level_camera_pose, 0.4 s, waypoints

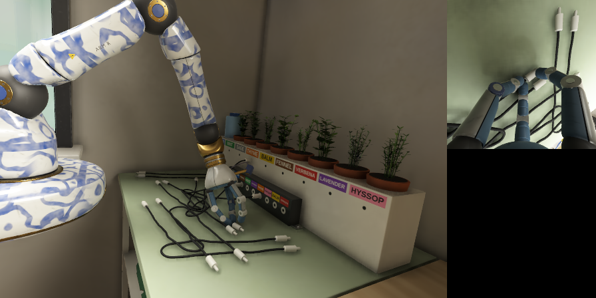R 46 303 653, 35 88 -32, -36 -19 -91, 16, tips 0 -4 148, 31 18 146, -6 8 149. Base. Camera 321, 1 17 99, 100 -8 0
R512576413535588468464481409016t500500500i500500500m500500500 B500500500

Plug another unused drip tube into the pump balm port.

R512571414540585467467480408016t500510494m510491494
